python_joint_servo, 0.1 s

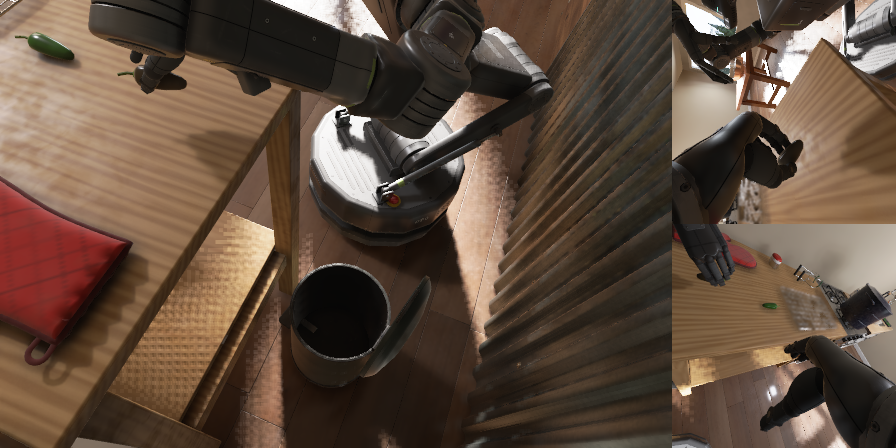R joints 157 7 -67 87 -85 114 -98, 436 41 1062, 0 0 -100, 100 0 0, 96, tips 15 -12 123, 21 106 124, 4 106 125, -13 107 122, -28 104 102. L joints -36 135 89 53 142 -104 -108, 620 291 976, 42 -27 -87, 56 83 1, 19, tips 15 -27 125, 21 -61 126, 4 -61 125, -12 -54 122, -28 -57 109. Torso joints 52. Camera 610 761 1367, -26 -43 -86, -92 39 8
right.servo_j([2.745, 0.122, -1.162, 1.511, -1.479, 1.998, -1.709])
right.gripper.move(0.096)
right.move_thumb(0.015, -0.012, 0.123)
right.move_index(0.021, 0.106, 0.124)
right.move_middle(0.004, 0.106, 0.125)
right.move_ring(-0.013, 0.107, 0.122)
right.move_little(-0.028, 0.104, 0.102)
left.servo_j([-0.637, 2.351, 1.547, 0.923, 2.476, -1.810, -1.884])
left.gripper.move(0.019)
left.move_thumb(0.015, -0.027, 0.125)
left.move_index(0.021, -0.061, 0.126)
left.move_middle(0.004, -0.061, 0.125)
left.move_ring(-0.012, -0.054, 0.122)
left.move_little(-0.028, -0.057, 0.109)
torso.move(0.052)

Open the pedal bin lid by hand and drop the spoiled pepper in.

left.servo_j([-0.575, 2.222, 1.545, 1.063, 2.471, -1.803, -1.805])
left.gripper.move(0.004)
left.move_thumb(0.017, -0.039, 0.122)
left.move_index(0.021, -0.053, 0.124)
left.move_middle(0.004, -0.058, 0.124)
